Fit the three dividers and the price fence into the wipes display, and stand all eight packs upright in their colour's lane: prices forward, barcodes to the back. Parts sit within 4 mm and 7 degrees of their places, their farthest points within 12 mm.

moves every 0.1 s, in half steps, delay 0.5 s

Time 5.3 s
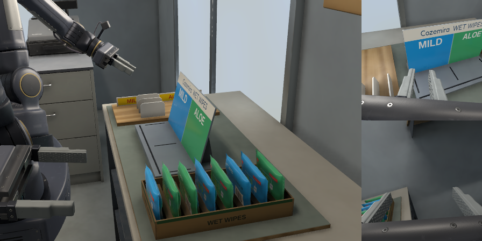C523 R463579382600507506505514401110e406508417 L460598591582556494491502400024e372510554

L520572527497488510500
L515552511
L508526501
hold
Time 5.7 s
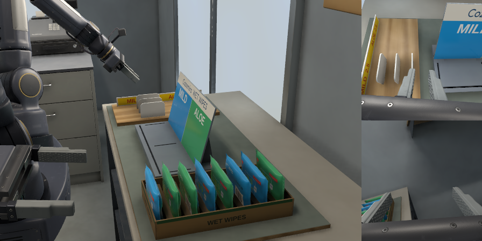C523 R463579382600507506505514401110e406508417 L461611607565575511517500401024e378512563

hold
hold
hold
hold
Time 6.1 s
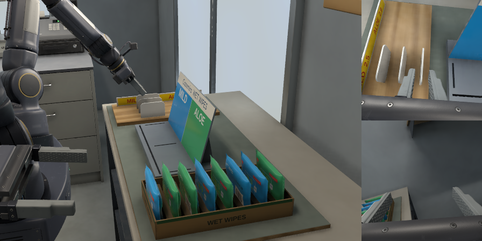C523 R463579382600507506505514401110e406508417 L465624613559579515525500403024e387518574

hold
L498498498
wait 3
L508512501
L518526503
L531544508
L539556509502498498500
L537556509
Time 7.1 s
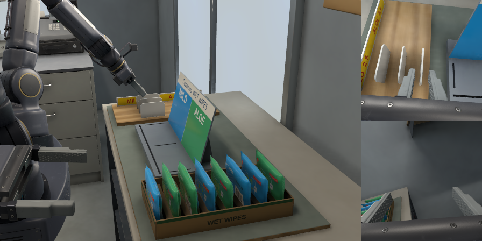C523 R463579382600507506505514401110e406508417 L465624612559579515525500403024e388518575

L529546508
L524534504
L518528505500500500500
L510516501
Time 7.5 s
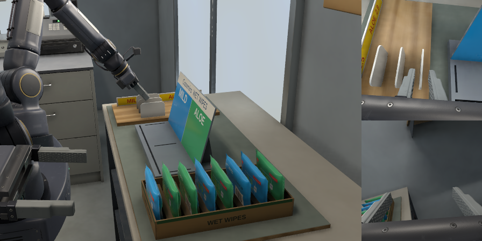C523 R463579382600507506505514401110e406508417 L469629613559579515524500403024e391522581

hold
hold
L498498500500500500476
hold
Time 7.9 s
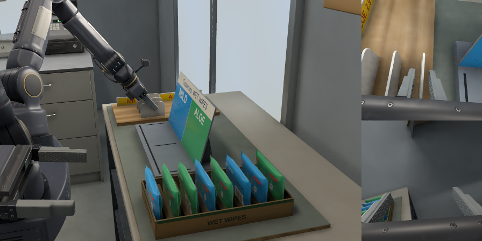C523 R463579382600507506505514401110e406508417 L476640615560579516525500403024e394532592

hold
hold
hold
hold
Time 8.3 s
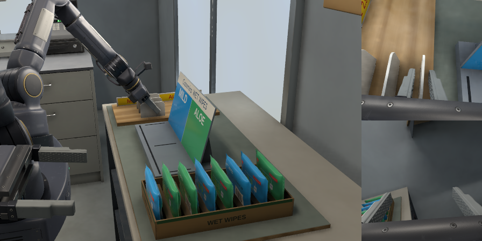C523 R463579382600507506505514401110e406508417 L477642615560579516525500403024e395535594

hold
hold
hold
hold
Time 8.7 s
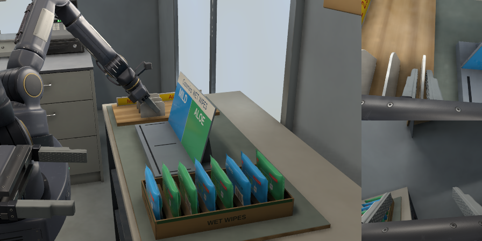C523 R463579382600507506505514401110e406508417 L477642615560579516525500403007e395534594

L500480498
L500460496
L496444480
L495440456
L494456426
L497478404
L502494396
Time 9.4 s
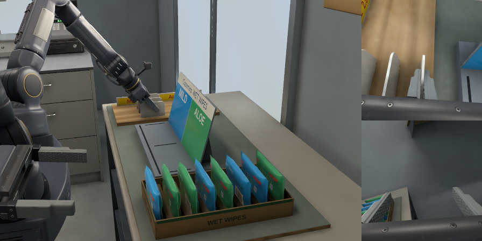C523 R463579382600507506505514401110e406508417 L477641615560579515525500403003e396533592

L508498393e498498496
L518498390
L524496390500502500500
L526498392
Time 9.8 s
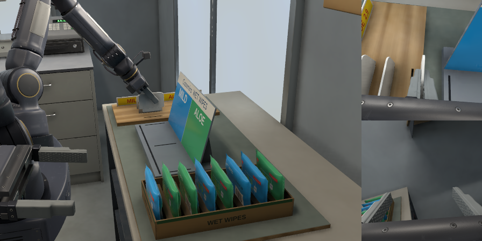C523 R463579382600507506505514401110e406508418 L477630607560579516525500403003e396523581

L526500394
L526500398
L526500396
L528500394
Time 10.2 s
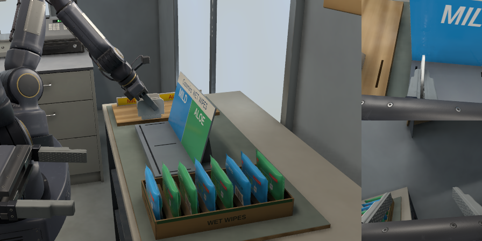C523 R463579382600507506505514401110e406508418 L478629585560579516525500403003e395522579

L528500394
L528498398
L528498394
L526500400
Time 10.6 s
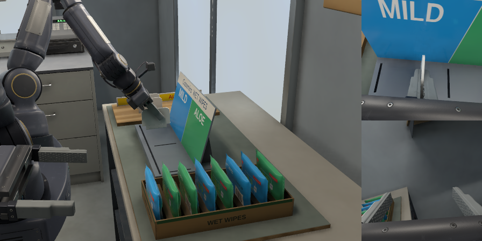C523 R463579382600507506505514401110e406508418 L484629563560579516525500403003e405523578

L523500404e569526459
L518498422
L512498447
L506498473
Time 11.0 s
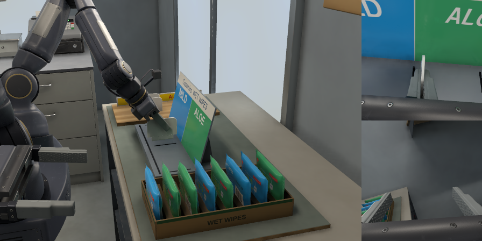C523 R463579382600507506505514401110e406508418 L490630541560579516525500403003e420527573

hold
hold
hold
hold
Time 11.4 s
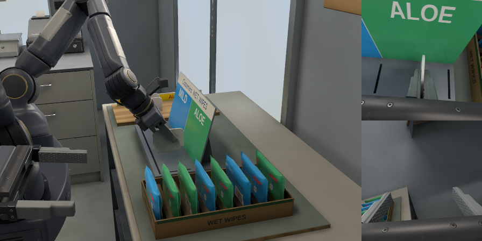C523 R463579382600507506505514401110e406508418 L495630521559579516525501403003e433532565

hold
L496500502
hold
L498498502
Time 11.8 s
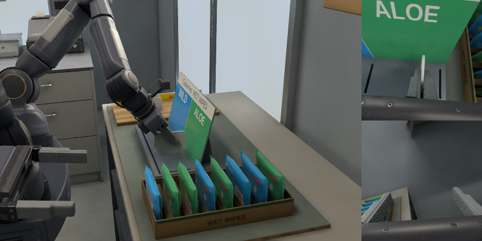C523 R463579382600507506505514401110e406508418 L496630518560579515525500403003e436532562

L498498502
hold
L500500498
L507500481
L517504465
L526508446
L528516444
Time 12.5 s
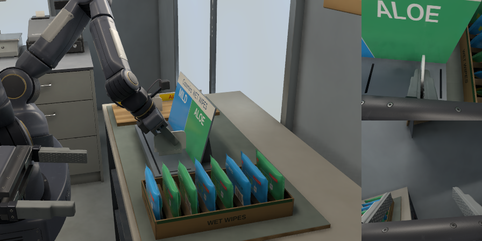C523 R463579382600507506505514401110e406508417 L496630518560579515525500403003e435532563

L517526461
L505534484
L498532498
L496528502
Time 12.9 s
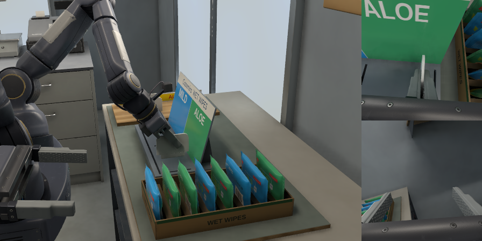C523 R463579382600507506505514401110e406508418 L499630513560579516525500403003e438534560

L498526502
L498528502
L498522502
hold
